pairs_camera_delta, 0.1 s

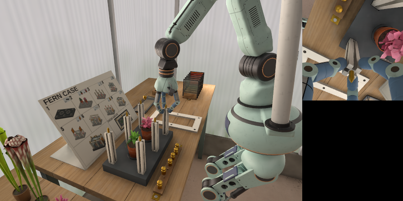R 62 37 746, 1 90 43, -93 -15 35, 22, tips 0 -19 146, 17 10 146, -17 10 146. Base. Camera 504, -2 -91 -42

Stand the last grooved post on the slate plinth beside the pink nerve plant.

position x=+0 y=+0 z=+0 grip=+1 thumb thumb_x=+0 thumb_y=-1 thumb_z=+0 index index_x=+1 index_y=+1 index_z=+0 middle middle_x=-1 middle_y=+1 middle_z=+0 | base forward=+0 left=+0 turn_left=+0.0
